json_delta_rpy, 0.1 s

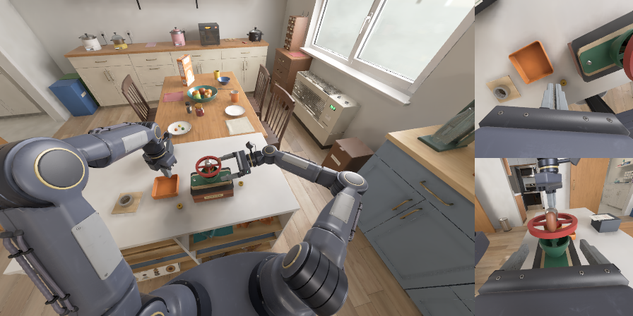R 508 -49 162, 3 98 -21, 100 -3 0, 104. L 515 184 176, 0 1 -100, -52 -85 0, 4. Base. Camera 51 -18 720, 66 -15 -73, -22 -98 0

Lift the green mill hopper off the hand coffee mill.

{"right": {"position": {"x": 0.4, "y": 11.7, "z": -2.5}}, "left": {"grip": 0.06}}
